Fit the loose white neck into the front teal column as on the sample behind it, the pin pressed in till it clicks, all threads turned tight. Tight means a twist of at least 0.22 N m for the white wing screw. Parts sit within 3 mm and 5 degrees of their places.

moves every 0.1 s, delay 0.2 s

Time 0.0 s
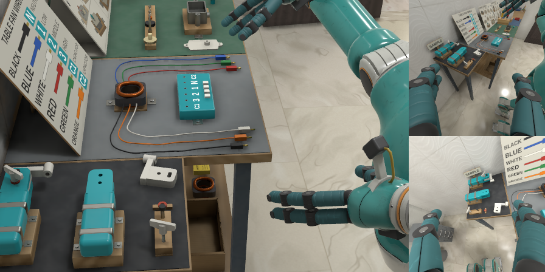C537 R512635516425557468489537592126t500425646i512574647m488574647e564651591 L537642413450545574584505554126t500575645i512426647m488426647e563679330

hold
B502501506
B508503520
B516506538
B522508552
B525510560
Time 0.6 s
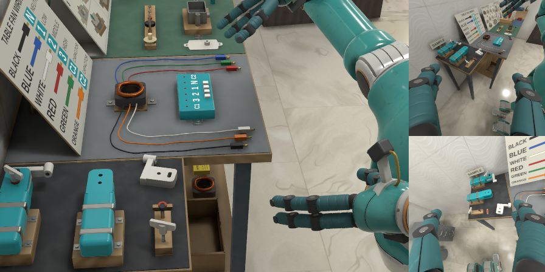C537 R507635509426557463483537591126t500425646i512574647m488574647e553651586 L538641407446545571581505558126t500575645i512426647m488426647e567679326

B525510560
B521509552
B515506537
B507503519
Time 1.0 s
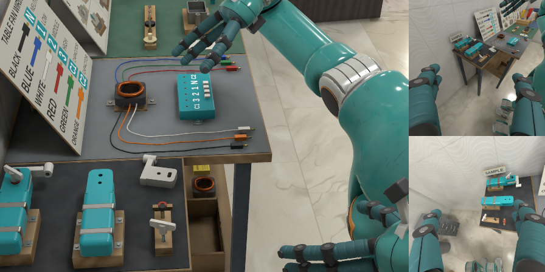C537 R490635482434557452468537587126t500425646i512574647m488574647e523651567 L537642388435545561570505571126t500575645i512426647m488426647e581679313

hold
hold
hold
hold
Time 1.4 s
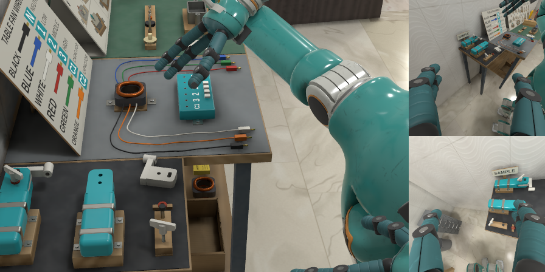C537 R488635478436557449465537586126t500425646i512574647m488574647e517651563 L539641385433545559567505574126t500575645i512426647m488426647e585679311

hold
hold
hold
hold
hold
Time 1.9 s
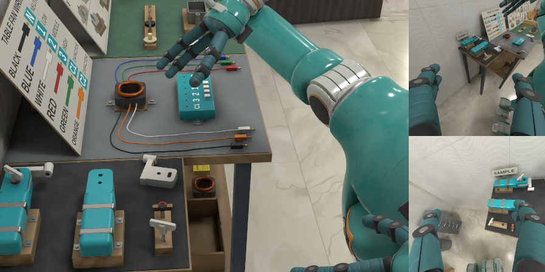C537 R488635478436557449465537586126t500425646i512574647m488574647e518651563 L539642384433545559567505574126t500575645i512426647m488426647e585679311

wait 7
R499503502502501498500t500506500i500494500m500494500
R498508506505503496500t500512500i500488500m500488500
R495515510509506492500t500511500i500489500m500489500
R493523515512509488500t500509499i500490499m500490499
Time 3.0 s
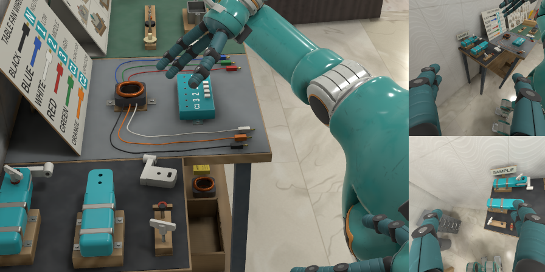C537 R487637479436561452468535588119t500431646i512567647m488567647e517650563 L539642384433545559567505574126t500575645i512426647m488426647e585679311

R491531520516512484500t500507500i500489500m500489500
R489537524519514482500t500506500i500489500m500489500
R488541526518514482500t500506500i500488500m500488500
R489543526515513484500t500507499i500489497m500489497
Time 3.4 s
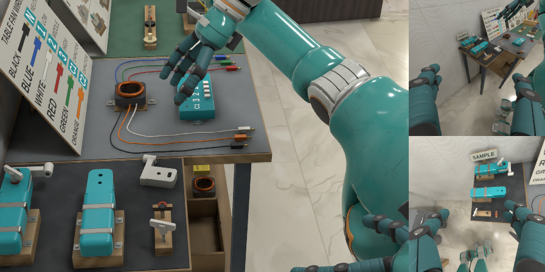C537 R484650488447582479489519598094t500442646i512553647m488553647e517645562 L539642384433545559567505574126t500575645i512426647m488426647e585679311

R489545526511510487500t500507500i500489493m500489493
R490546525507508490500t500508500i500487486m500487486
R491547524504507493500t500509497i500495493m500495493e516519512
R491547522501505494500t500509494i500496493m500496493
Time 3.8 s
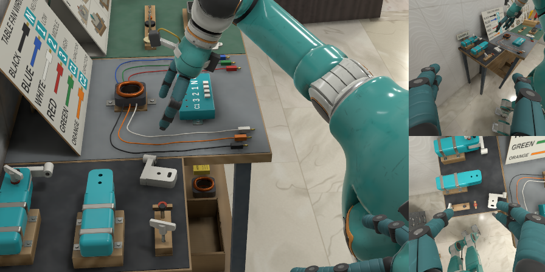C537 R479670499463593501507502600070t500450646i512537640m488537640e519648563 L539642384433545559567505574126t500575645i512426647m488426647e585679311

R492545520500504494500t500509490i500498496m500498496
R493543518500504493500t500507492
R494540514499503491500t500504494
R494538511498503490500t500503496
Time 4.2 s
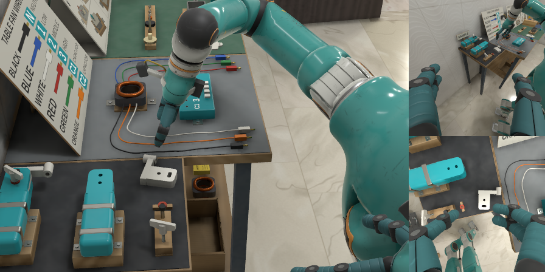C537 R476690508473596504514499599053t500462637i512533632m488533632e526656568 L539642384433545559567505574126t500575645i512426647m488426647e585679311

R495535508498502489500t500502499i500499500m500499500
R497532506498501488500t500504501i500496499m500496499
R498527505498501490500t500501498i500501500m500501500
R498522504498501492500
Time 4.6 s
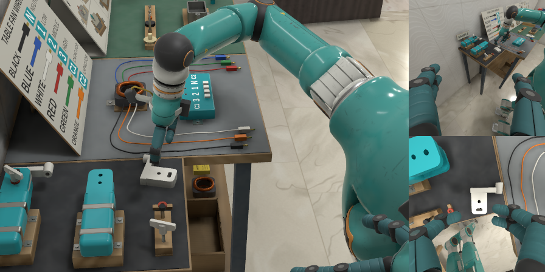C537 R474706512490600502517499599048t500466634i512532632m488532632e527658568 L539642384433545559567505574126t500575645i512426647m488426647e585679311

R498515502498501494500
R499508501
R500504501500500499500e500497500
Re500496500
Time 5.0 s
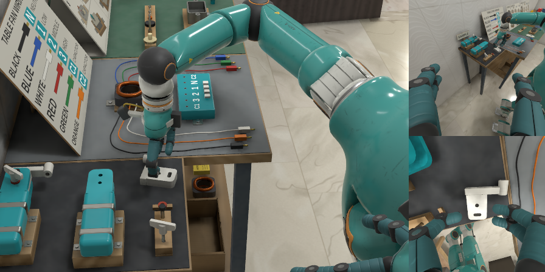C537 R474713513499600500518500598050t500466631i512533632m488533632e526657568 L538642384433545559567505574126t500575645i512426647m488426647e585679311

hold
hold
R500504500
R500509500
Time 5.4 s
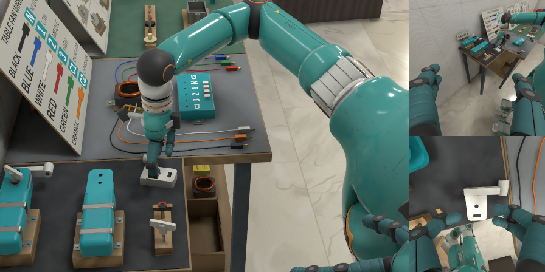C537 R474714514500600500518500598050t500466631i512533632m488533632e526656568 L539642384433545559567505574126t500575645i512426647m488426647e585679311

R501514500500501500500
R501516499
R501515500
R500512500499500500500
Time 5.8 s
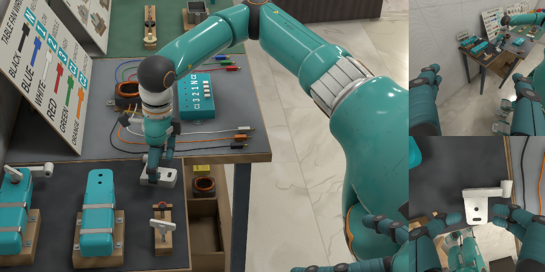C537 R474719513500600500519500598050t500466631i512533632m488533632e525656568 L539642384433545559567505574126t500575645i512426647m488426647e585679311

R500510500
R500507500
hold
hold
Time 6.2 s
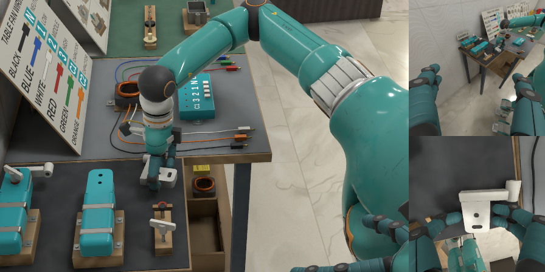C537 R474723513500600500519500598050t500466631i512533632m488533632e525657568 L539642384433545559567505574126t500575645i512426647m488426647e585679311

Rt500504498i500495499m500495499
Rt500511498i500488499m500488499
Rt500511499i500488499m500488499
Rt500511500i500488500m500488500
Rt500506498i500497498m500497498
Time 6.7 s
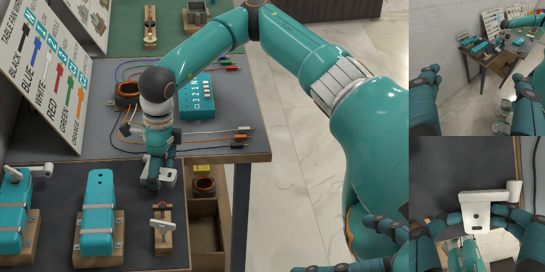C537 R474723513500600500519500598038t500472630i512527631m488527631e526657568 L539642384433545559567505574126t500575645i512426647m488426647e585679311

Rt500511494i500493495m500493495
Rt500515491i500489493m500489493
Rt500514493m500489495
Rt500513494i500489496
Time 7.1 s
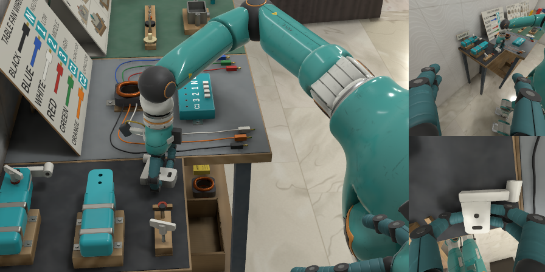C537 R474723513500600499519500598037t500473630i512527631m488527631e526657568 L539642384433545559567505574126t500575645i512426647m488426647e585679311

hold
hold
R500499499500505500500
R499497498499512499500
R493493499497522499500
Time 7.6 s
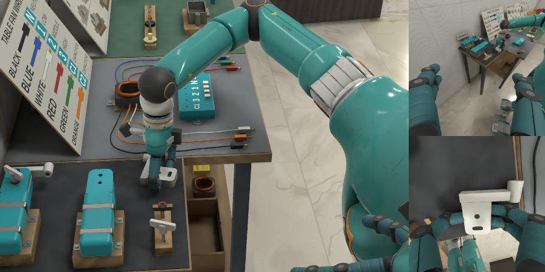C537 R474723513500600499522501598036t500474630i512527631m488527631e526657568 L539642384433545559567505574126t500575645i512426647m488426647e585679311

R486489501495531498500
R478487505494538497500
R471487507494540497500
R466489505495536497500
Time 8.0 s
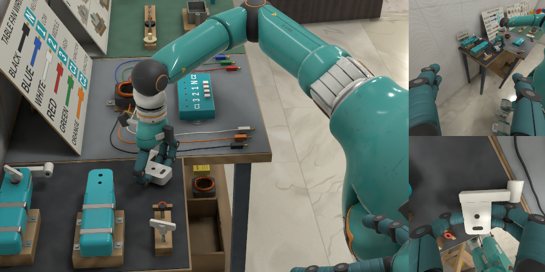C537 R469719514501600493561505579036t500474630i512527631m488527631e524658567 L539642384433545559567505574126t500575645i512426647m488426647e585679311

R463491501495530497500
R464494496496525497500e476475484
R467497493497522497500e476467481
R474497493497522497500
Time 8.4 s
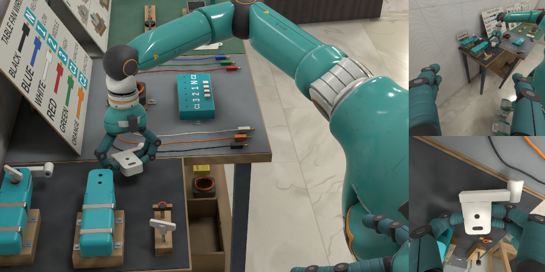C537 R454715514501599485590506542036t500474630i512527631m488527631e516651562 L539642384433545559567505574126t500575645i512426647m488426647e585679311

R481497494497523497500
R489499496497519497500
R493499498498512498500
R497500499499506499500e499501499
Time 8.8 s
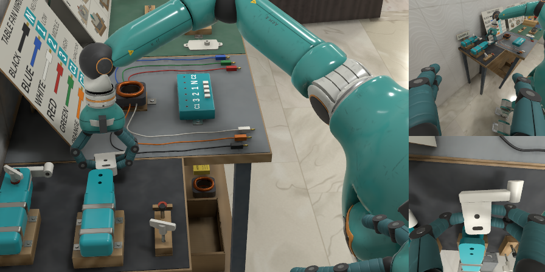C537 R445714511500598481599502512036t500474630i512527631m488527631e510639555 L539642384433545559567505574126t500575645i512426647m488426647e585679311

hold
hold
hold
hold
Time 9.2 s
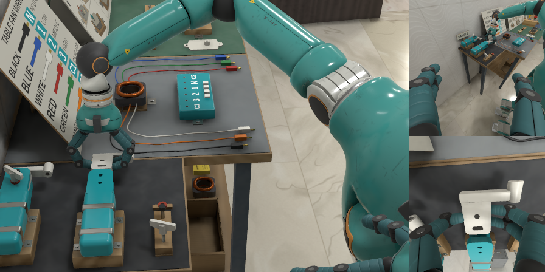C537 R444714511500598480600502506036t500474630i512527631m488527631e510639555 L539642384433545559567505574126t500575645i512426647m488426647e585679311

R501501498
R501501497e500506502
R501500497e500510503
R501500497500499500500e499509502
R501500497
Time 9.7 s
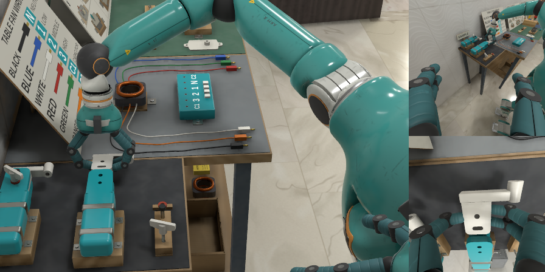C537 R444714510500598480600502506036t500474630i512527631m488527631e510642556 L539642384433545559567505574126t500575645i512426647m488426647e585679311

R500500496
R500501497
R500500498
R500501499
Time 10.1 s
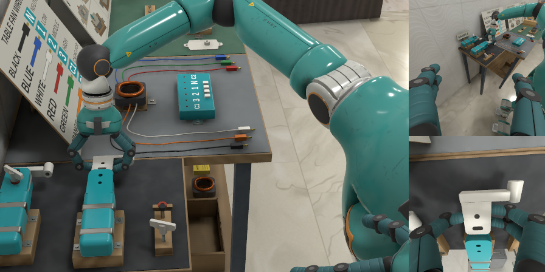C537 R445715509500598480600502507036t500474630i512527631m488527631e509643556 L539642384433545559567505574126t500575645i512426647m488426647e585679311

hold
R500501500501500500500
R500501500502500500500
R501500499504500501500
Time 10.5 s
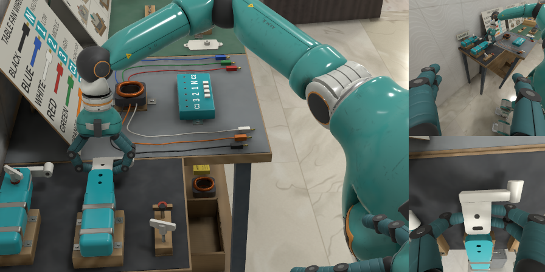C537 R445715509500598480600502507036t500474630i512527631m488527631e509644556 L539642384433545559567505574126t500575645i512426647m488426647e585679311

R501500499506500501500
R501499498507500500500
R500498498507500500500
R500499497506500501500
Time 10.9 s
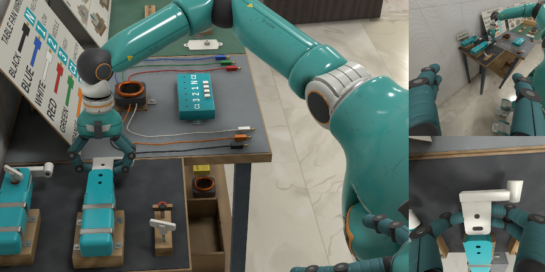C537 R445715508499599487600502507036t500474630i512527631m488527630e508645555 L539642384433545559567505574126t500575645i512426647m488426647e585679311

R500499496505500501500
R500499495504500500500
R500499495503500500500
R501499494503500500500
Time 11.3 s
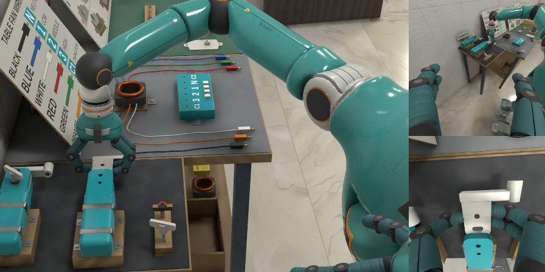C537 R445714507498600495600502507036t500474630i512527631m488527630e505648554 L539642384433545559567505574126t500575645i512426647m488426647e585679311

R501499494503500500500
R500499494502500500500
R500499494501500500500
R500500495
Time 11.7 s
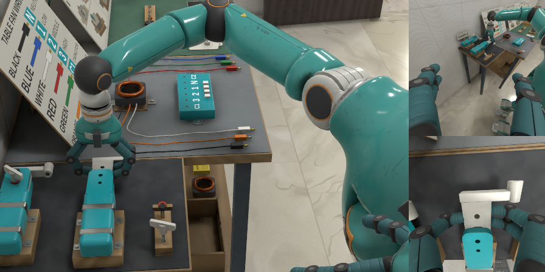C537 R445713505498600499600502507036t500474630i512527631m488527630e503651553 L539642384433545559567505574126t500575645i512426647m488426647e585679311

R501500495
R501500495
R500500494
R500500494
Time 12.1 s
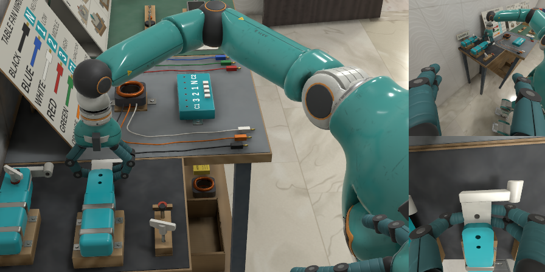C537 R445713502498600500600502508036t500474630i512527631m488527630e502653552 L539642384433545559567505574126t500575645i512426647m488426647e585679311

R500500495
R501500495
R501500495
R500500494
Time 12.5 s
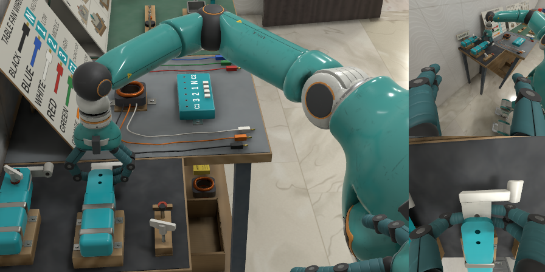C537 R445713500498600500600502507036t500474630i512527631m488527630e501655551 L539642384433545559567505574126t500575645i512426647m488426647e585679311

R500500494e497498497
R501500494
R501500494
R501500494501500500500
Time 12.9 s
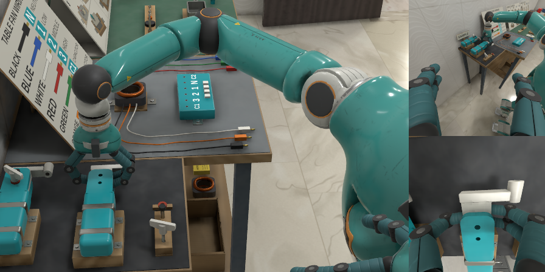C537 R445713498498600500600502507036t500474630i512527631m488527630e500655550 L539641384433545559567505574126t500575645i512426647m488426647e585679312

R500499495
hold
hold
R501500499
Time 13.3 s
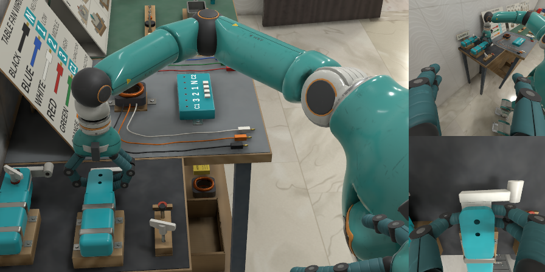C537 R446713496498600501600501507036t500474630i512527631m488527630e499656549 L538642384433545559567505574126t500575645i512426647m488426647e585679311

hold
Rt500510495i500492497m500492498
Rt500504498i500497499m500497499
Rt500499500i500501500m500501500
Rt500498500i500502500m500502500
Rt500497500i500503500m500503500
Rt500496500i500504500m500504500
Rt500494502i500505503m500505503
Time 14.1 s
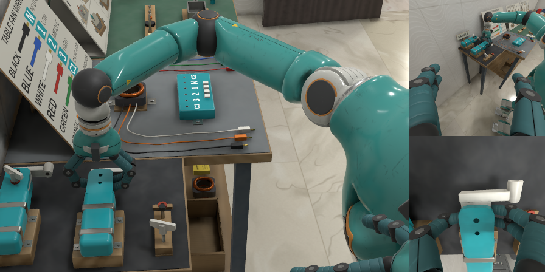C537 R446713495498600500600501507041t500471630i512529631m488529631e499656549 L539642384433545559567505574126t500575645i512426647m488426647e585679311

Rt500495503
Rt500497502
hold
R499499501t500499502i500503503m500503503
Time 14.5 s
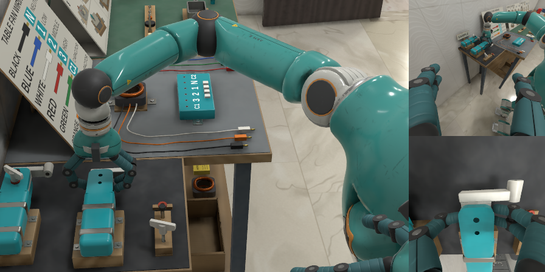C537 R446713495498600500600502507052t500465632i512534633m488534633e499656549 L539642384433545559567505574126t500575645i512426647m488426647e585679311

R500496501t500498503
R500491500
R501484499i500500501m500500501
R502478498t500503497i500495494m500495494
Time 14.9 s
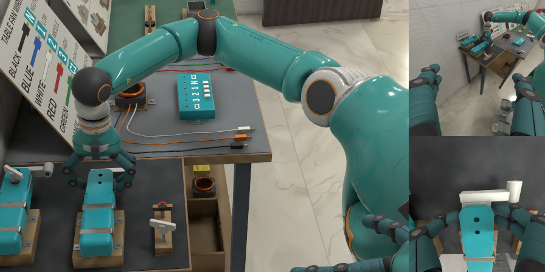C537 R446712495498600501600502507057t500463635i512537636m488537636e499655549 L539642384433545559567505574126t500575645i512426647m488426647e585679311

R510480495t500513494i500487494m500487494
R519486491
R530494485500500499500t500508497i500490499m500490499
R538500480
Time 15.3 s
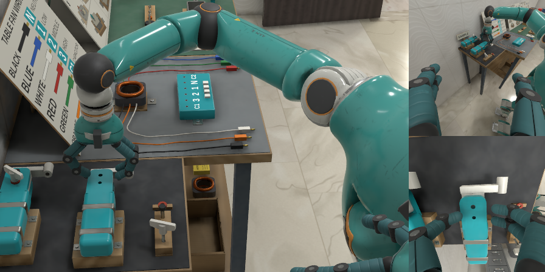C537 R450704493498600500600502507037t500473631i512527631m488527631e500651549 L538642384433545559567505574126t500575645i512426647m488426647e585679311

R542504478499500499500t500501500i500495500m500495500
R541504479499500499500t500505500i500500499m500500499
R537505481t500508499i500498499m500498499
R530504484t500502500i500498500m500498500
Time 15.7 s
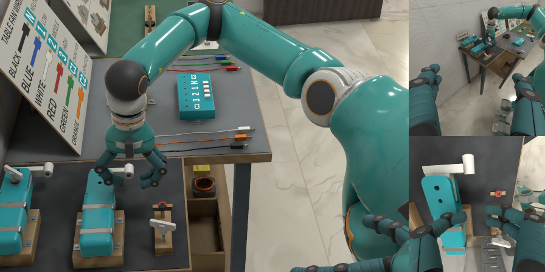C537 R467704484498600500600502507027t500476630i512521631m488521631e502648551 L539642384433545559568505574126t500575645i512426647m488426647e585679311

R520503489500500498500t500500499i500497500m500497500
R511502494t500504497i500493498m500493498
Rt500501500i500499500m500499500
Rt500499502i500501501m500501501
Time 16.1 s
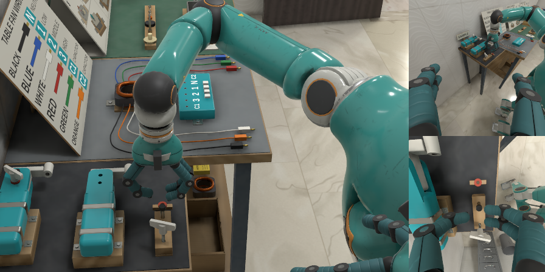C537 R476706479500600500600500507020t500480628i512518630m488518630e501650550 L539642384433545559567505574126t500575645i512426647m488426647e585679311

R500500500t500498502
hold
R500501500t500501500i500499500m500499500
R500504500i500499500m500499500
R500507500
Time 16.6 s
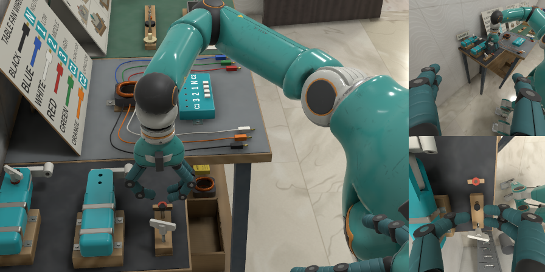C537 R477706479500600500600500507021t500480630i512518631m488518631e501650550 L539642384433545559567505574126t500575645i512426647m488426647e585679311

R499512500
R499515500
R499514500
R500512500
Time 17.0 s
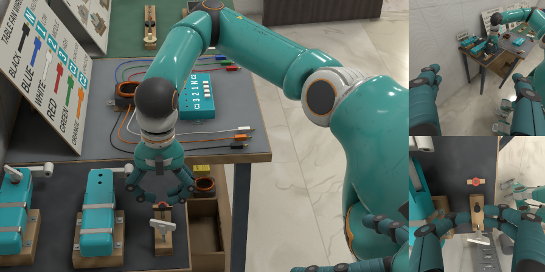C537 R476710479500600500600500507019t500481630i512518631m488518631e500652550 L539642384433545559567505574126t500575645i512426647m488426647e585679311

R500508499
R500505499
hold
hold
